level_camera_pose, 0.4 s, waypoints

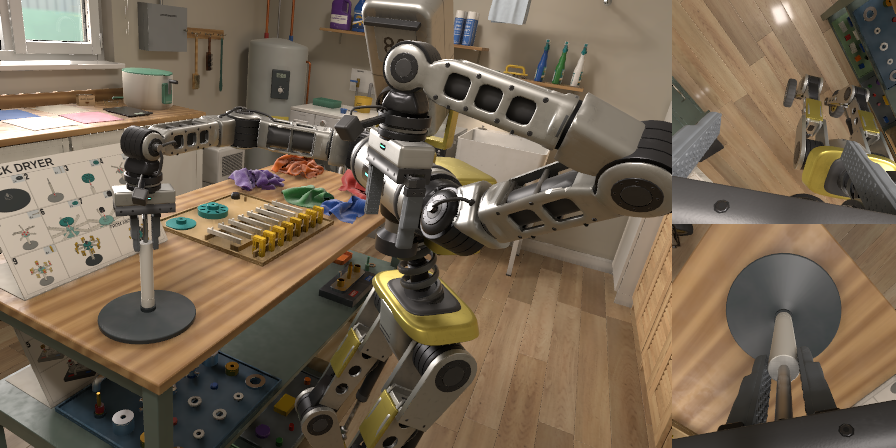R -341 453 911, 0 100 0, -87 0 -49, 25. L 100 243 636, 0 100 0, -29 0 96, 110. Base. Camera 631, 4 37 93, 99 -11 0
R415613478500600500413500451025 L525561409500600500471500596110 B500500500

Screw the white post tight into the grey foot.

R415613478500600500407500536000
